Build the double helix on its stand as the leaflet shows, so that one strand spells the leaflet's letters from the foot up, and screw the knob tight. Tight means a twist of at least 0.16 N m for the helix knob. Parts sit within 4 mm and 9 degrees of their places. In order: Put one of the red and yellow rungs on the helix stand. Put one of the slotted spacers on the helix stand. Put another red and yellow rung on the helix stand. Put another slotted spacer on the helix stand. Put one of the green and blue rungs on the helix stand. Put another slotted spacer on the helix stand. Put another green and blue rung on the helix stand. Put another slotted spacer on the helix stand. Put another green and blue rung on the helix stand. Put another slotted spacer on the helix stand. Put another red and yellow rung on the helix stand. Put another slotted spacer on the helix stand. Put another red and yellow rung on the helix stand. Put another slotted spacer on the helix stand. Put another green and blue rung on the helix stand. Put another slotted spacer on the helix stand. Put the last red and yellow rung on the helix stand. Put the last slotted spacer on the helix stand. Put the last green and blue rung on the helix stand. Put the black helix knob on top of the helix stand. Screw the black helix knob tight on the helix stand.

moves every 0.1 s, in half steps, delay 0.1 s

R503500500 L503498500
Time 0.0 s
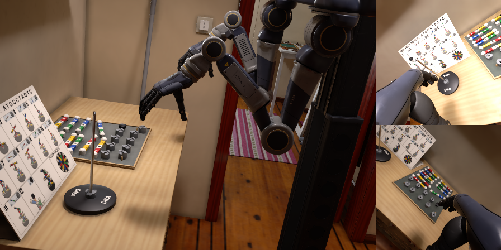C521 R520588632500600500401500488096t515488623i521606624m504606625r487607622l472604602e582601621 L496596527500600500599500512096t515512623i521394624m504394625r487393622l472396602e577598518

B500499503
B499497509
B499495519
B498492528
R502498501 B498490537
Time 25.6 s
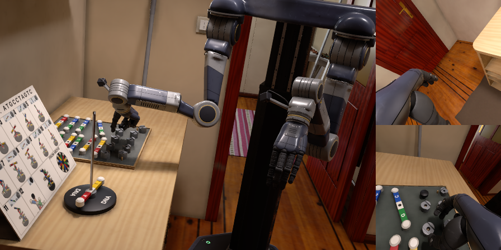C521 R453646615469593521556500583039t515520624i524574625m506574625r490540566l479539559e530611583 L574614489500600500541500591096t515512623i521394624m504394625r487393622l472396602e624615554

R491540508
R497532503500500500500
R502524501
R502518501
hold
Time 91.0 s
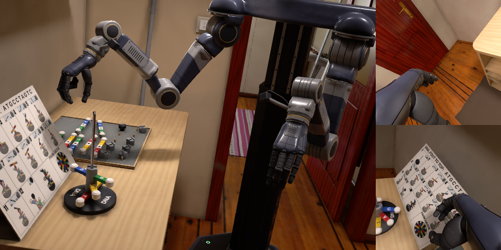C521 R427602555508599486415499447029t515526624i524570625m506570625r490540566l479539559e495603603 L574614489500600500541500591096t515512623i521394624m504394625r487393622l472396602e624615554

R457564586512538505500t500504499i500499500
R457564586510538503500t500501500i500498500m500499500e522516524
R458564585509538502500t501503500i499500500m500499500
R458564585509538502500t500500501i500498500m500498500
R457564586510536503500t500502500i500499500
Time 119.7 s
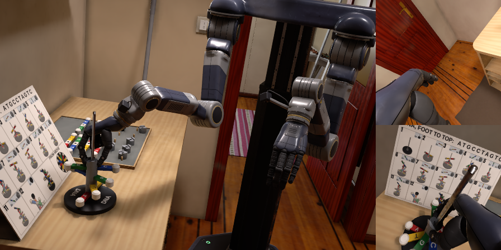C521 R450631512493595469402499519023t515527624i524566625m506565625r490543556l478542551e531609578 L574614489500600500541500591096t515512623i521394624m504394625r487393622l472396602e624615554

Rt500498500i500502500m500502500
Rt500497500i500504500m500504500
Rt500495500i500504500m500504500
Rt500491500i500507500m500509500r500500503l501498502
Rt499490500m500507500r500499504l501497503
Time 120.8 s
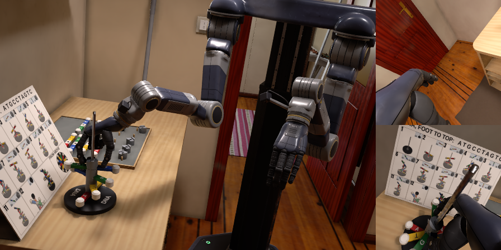C521 R450631512493595469402499519046t515514624i524576625m506575625r490541563l478539557e531609578 L574614489500600500541500591096t515512623i521394624m504394625r487393622l472396602e624615554

Rt500501501r500500502l500500502
R502496504t500503500r500499502
R504486514t500506500i499497500m500497500r500499500
R505474528t501511498i499495499m500495499r500500497l500501498
R505464551t500502500i499500500m500501500r500499500l501500500
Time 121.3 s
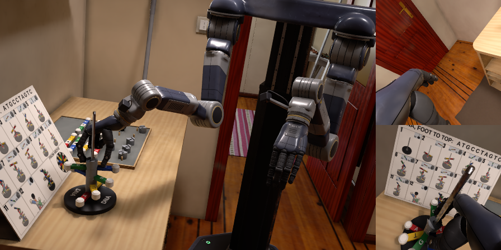C521 R450630513493595469402499519043t515517625i524575625m506575625r490540566l478539559e531609578 L574614489500600500541500591096t515512623i521394624m504394625r487393622l472396602e624615554

R499464572i500502500m500502500r500500501
R486480592l500500501
R473500608504498498500l500500501
R468510614507496498500
R467512611510496498500
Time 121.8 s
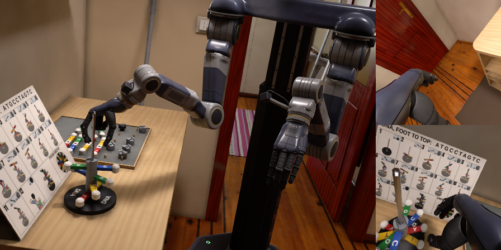C521 R448624534493595470402499519041t515519625i523575625m506575625r490540566l479539559e532613588 L574614489500600500541500591096t515512623i521394624m504394625r487393622l472396602e624615554

R467512611510498498500
R469512612510498498500t500502499
R469512612508496499500t500506499i500498500m500498500r500500499l500500499
R467512611510496501500t500502500m500497500r499500500l501500500
R467512611511496499500t500503500i500499500m500499500r500500499l501500500
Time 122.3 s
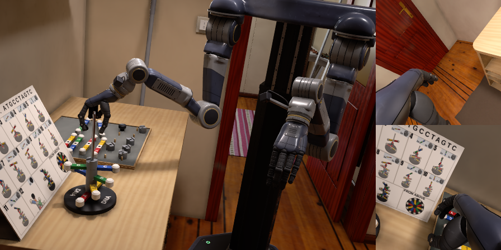C521 R439628566496597478401500515039t515521624i523575625m506575625r490540566l479539560e532616596 L574614489500600500541500591096t515512623i521394624m504394625r487393622l472396602e624615554

R469514612510496498500t500507499i500497500m500497499r500500498l500500498
R470512611510498498500t500501500i500501500m500500501r500500501l500500501
R467512611511498499500t500504500i500498500m500497500r500500499l500500499
R467512611510496501500t500498501i500498501r500500501l500500501
R470512611510496501500t500502500i500498500m500499500
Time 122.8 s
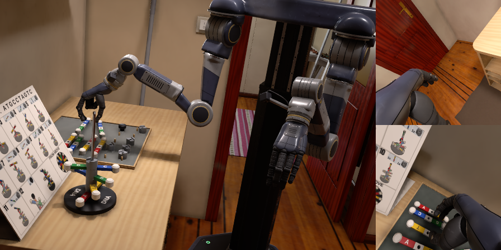C521 R430631594499599486401500512032t515526624i523573625m506572625r490540565l479539559e525615597 L574614489500600500541500591096t515512623i521394624m504394625r487393622l472396602e624615554

R469512612511496499500t500507498i500496499m500497499r500500499l500500499
R467512611511496499500t500501500i500498500m500500501r500500501l500500501
R469512609510498501500t500503500i500497500m500498500r500500499l501500500
R471512609509498502500t500498501m500498500r500500501l501500501
R474518603507498501500t500501500i500499500
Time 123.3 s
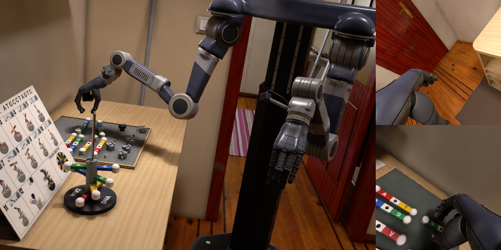C521 R420636629500600497400501508026t515529624i523569625m506570625r490540565l478539559e510611598 L574614489500600500541500591096t515512623i521394624m504394625r487393622l472396602e624615554

R477524590t501506499i500497499m500496499r500500499l500500499
R483524567t500501500i500499500m500499500r500500501l500500501
R491520542t500504499i500497499m500498499r500500499l500500499
R497512519t499496501i500500501m500500501r500500501l500500501
hold
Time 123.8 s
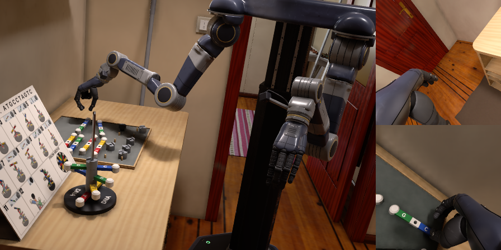C521 R414642651501600499400501507019t515532624i523566625m506566625r490540566l479539559e499606605 L574614489500600500541500591096t515512623i521394624m504394625r487393622l472396602e624615554

hold
hold
R501514498
R500532497
R501542496
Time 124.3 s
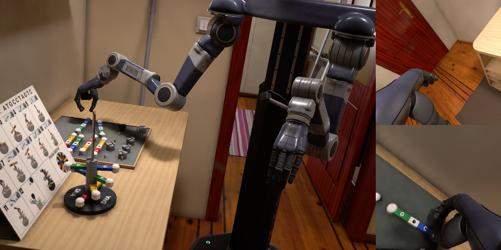C521 R414644651500600500400500507022t515529624i523566626m506566626r490540566l479539560e499607606 L574614489500600500541500591096t515512623i521394624m504394625r487393622l472396602e624615554

R503542497
R501536498
R502530501
R502524501
R503518500
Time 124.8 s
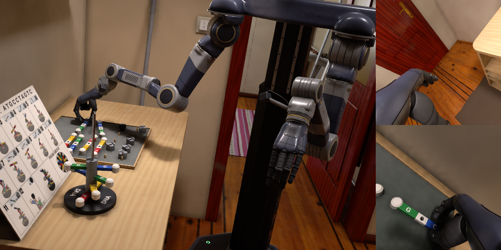C521 R414655650500600500400500507022t515528624i523566626m506566626r490540566l479539560e502608606 L574614489500600500541500591096t515512623i521394624m504394625r487393622l472396602e624615554

hold
hold
R502498501
Rt500506500i500494500m500495500
R502498501500498500500
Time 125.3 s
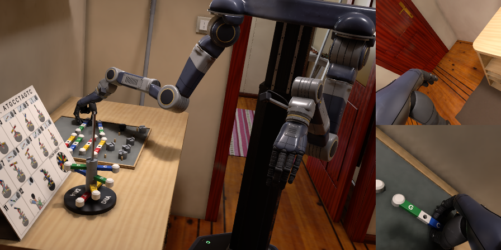C521 R414658650500600500400500507022t515529624i523566626m506566626r490540566l479539560e502608606 L574614489500600500541500591096t515512623i521394624m504394625r487393622l472396602e624615554

Ri500493500m500494500
Ri500493500m500494500
Ri500497499m500499499
Rt501512496i499494497m500496497r500500499l500500499
Rt503523492i498491496m499493496r500500497l501500497
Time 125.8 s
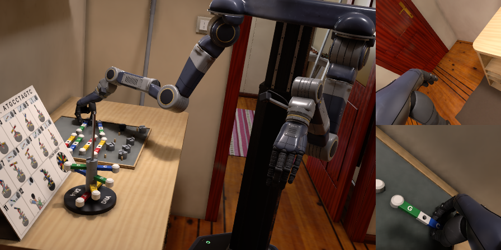C521 R414658650500600500400500506013t514531625i524559626m506560626r490540566l479539560e502608606 L574614489500600500541500591096t515512623i521394624m504394625r487393622l472396602e624615554

Rt504528488i498488495m499489494
Rt504526490m499488495r500500497
Ri498486495r500500497l501500497
hold
Rr500500497
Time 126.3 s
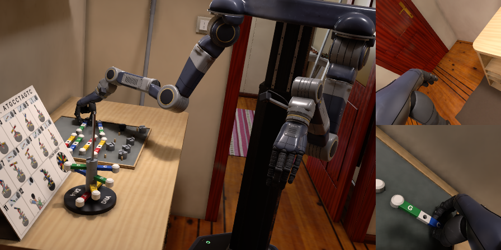C521 R414658650500600500400500506010t515534624i524559626m506560625r490540562l479539556e502608606 L574614489500600500541500591096t515512623i521394624m504394625r487393622l472396602e624615554

Ri497487495r500500497l500500498
R503486500
R503464500
R506440487r500501498l500501498e497496485
R513420466e503498474
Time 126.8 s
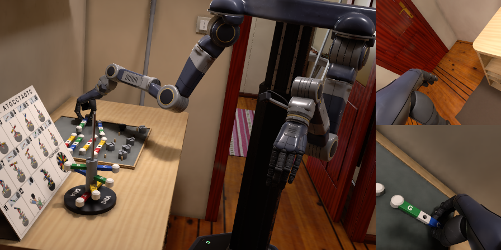C521 R414652650500600500400500506010t515534624i524559626m506560625r490540559l479539553e502608606 L574614489500600500541500591096t515512623i521394624m504394625r487393622l472396602e624615554

R520418439500502500500
R525430414r499501499l500501499
R528440398
R530442395498502499500
R530442395r500502499l500501500
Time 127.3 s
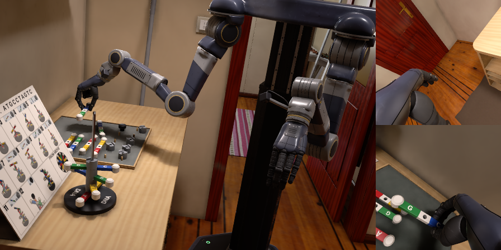C521 R419633628500600500400500507010t515534624i524559626m506560625r490541557l478541551e509610598 L574614489500600500541500591096t515512623i521394624m504394625r487393622l472396602e624615554

R530442395498502499500
R530440395500504500500
R530440395
R532442394498502499500
R530442395500502497500
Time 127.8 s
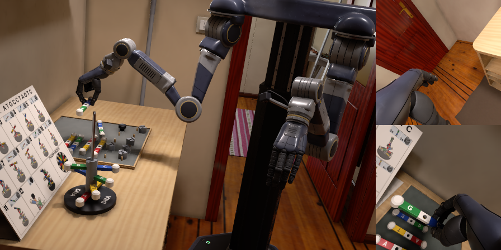C521 R426618601499600500401499510010t515534624i524559626m506560625r490543556l478542551e516611591 L574614489500600500541500591096t515512623i521394624m504394625r487393622l472396602e624615554

R530440395
R530440395498502499500
R529442397
R529442397500502500500
R532442396500504500500
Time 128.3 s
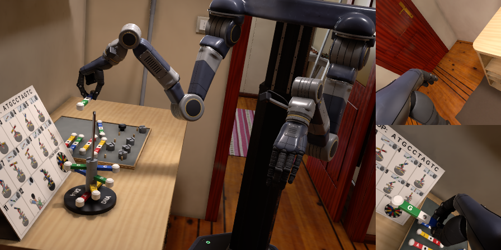C521 R435601569500600500401500512010t515534624i524559626m506560625r490543556l478542551e514605579 L574614489500600500541500591096t515512623i521394624m504394625r487393622l472396602e624615554

R532442396
R530446395
R530456392500502500500
R531472391
R530488395
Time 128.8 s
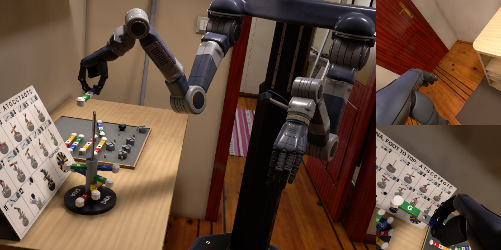C521 R443587538500600500401500515010t515534624i524559626m506560625r490543556l478542551e514594564 L574614489500600500541500591096t515512623i521394624m504394625r487393622l472396602e624615554

R526500412
R519506437
R511506465
hold
R503498500
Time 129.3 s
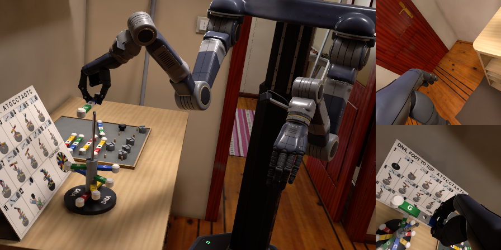C521 R448588520500600501401500515010t515534624i524559626m506560625r490543556l478542551e517588557 L574614489500600500541500591096t515512623i521394624m504394625r487393622l472396602e624615554

hold
hold
R510502501496500502500
R518504500495500503500
R517508501497500503500
R512512502i497486495
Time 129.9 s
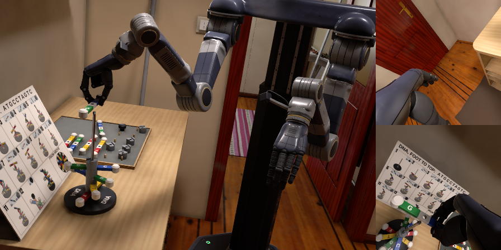C521 R450588519499600498401499515010t515534624i524559626m506560625r490543556l478542551e519589557 L574614489500600500541500591096t515512623i521394624m504394625r487393622l472396602e624615554

R504510501
R502508501
R500510503
R500512503
R503508500
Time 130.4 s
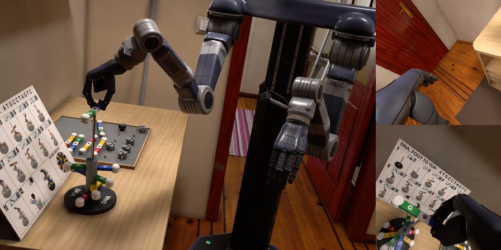C521 R451592519498600498401498515010t515534624i523560626m506560625r490543556l478542551e520592559 L574614489500600500541500591096t515512623i521394624m504394625r487393622l472396602e624615554

R506504499
R502502504
R496500505
R500500503
R506500502
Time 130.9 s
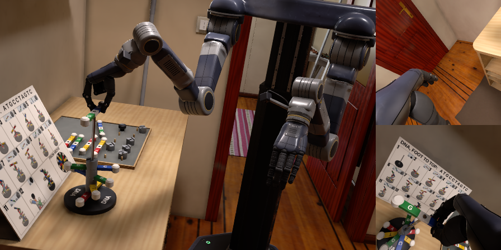C521 R451593519498600498401498515010t515534624i523559626m506560625r490543556l478542551e520592560 L574614489500600500541500591096t515512623i521394624m504394625r487393622l472396602e624615554

hold
R502500501
hold
hold
hold
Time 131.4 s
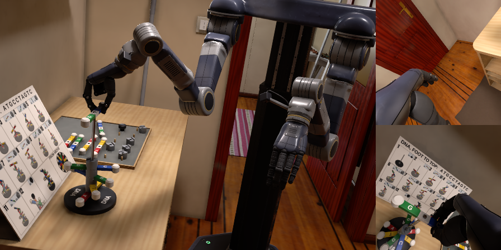C521 R451594519498600498401498515010t515534624i523559626m506560625r490543556l478542551e521593560 L574614489500600500541500591096t515512623i521394624m504394625r487393622l472396602e624615554

R502508501499508502500
R504520501499514502500
R507532501500522500500
R511540499500528500500
R511546499500532500500
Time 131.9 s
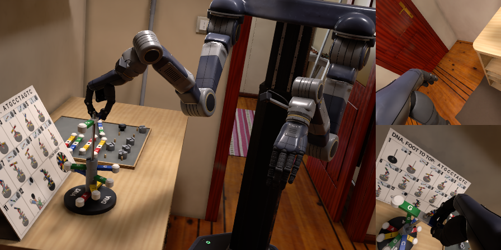C521 R452600519498600498404498528010t515534624i523559626m506560625r490543556l478542551e522594560 L574614489500600500541500591096t515512623i521394624m504394625r487393622l472396602e624615554

R511548499500534500500
R513548497500534500500
R511548496500534500500
R511548496500534500500
R510548498500532500500
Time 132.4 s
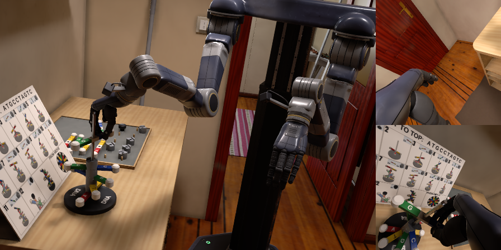C521 R455614518497600499418498558010t515534624i523559626m506560625r490543556l478542551e524594560 L574614489500600500541500591096t515512623i521394624m504394625r487393622l472396602e624615554

R508544496500530500500
R508538496500528500500
R506530499500520500500t502525490i498485494m500489495
R503524500500510500500
R502520501
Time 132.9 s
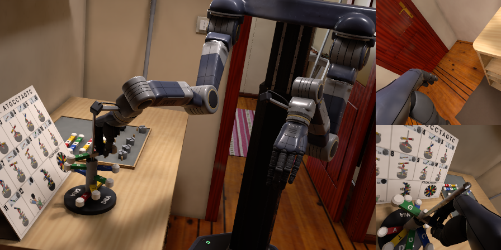C521 R456624517497600500434498575010t515534624i523559626m506560625r490543556l478542551e523591557 L574614489500600500541500591096t515512623i521394624m504394625r487393622l472396602e624615554

R502516501
hold
R502502501t502519493i498489496m499492497
Rt501507498i499496499m500497499
Rt500499500i500501500m500501500
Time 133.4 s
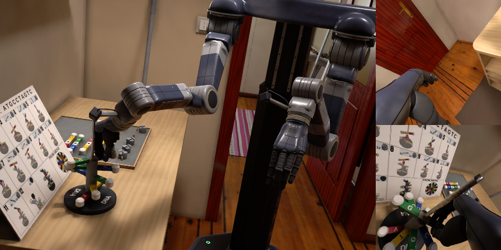C521 R456628517497600500435498576010t515534624i524559626m507560625r490543556l478542551e523591557 L574614489500600500541500591096t515512623i521394624m504394625r487393622l472396602e624615554

Rt500498500i500502500m500502500
Rt500497500i500503500m500503500
R502498501t500496500i500504500m500504500
Rt500493500i500508500m500507500r500498504l501498502
Ri500506500m500505500r500499504l500499503
